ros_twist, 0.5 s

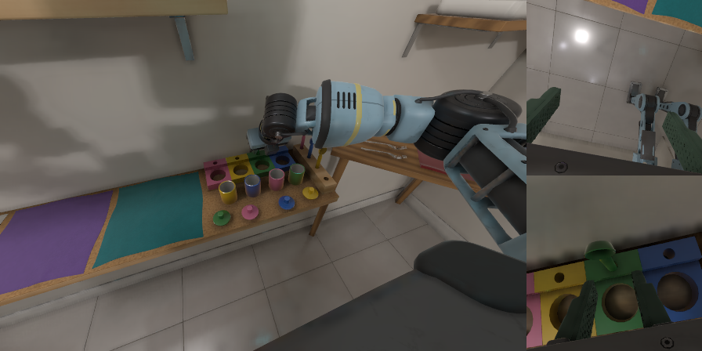R 659 -182 90, 58 -1 -81, -2 -100 -1, 38. L 354 352 239, 0 0 -100, 0 -100 0, 110. Base. Head -20 46. Camera 226 -28 439, 65 -24 -72, -35 -94 0

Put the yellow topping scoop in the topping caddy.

right_twist: {linear: {x: -0.135, y: -0.094, z: 0.018}, angular: {x: 0.00, y: 0.00, z: 0.00}}
right_gripper: {position: 0.038}
left_twist: {linear: {x: 0.000, y: 0.000, z: 0.000}, angular: {x: 0.00, y: 0.00, z: 0.00}}
left_gripper: {position: 0.110}
cmd_vel: {linear: {x: 0.000, y: 0.000}, angular: {z: 0.000}}
head: {pan: 0.00, tilt: 0.00}
